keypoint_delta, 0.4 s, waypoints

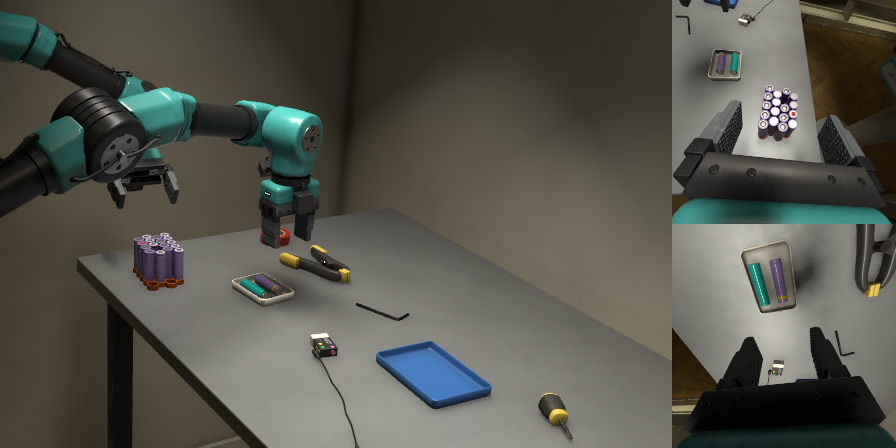R -36 690 1747, 0 100 0, 77 0 64, 60. L -307 680 1881, 42 44 -79, -88 -1 -47, 94. Camera 820, 3 35 93, 100 -7 0

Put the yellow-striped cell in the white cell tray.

done
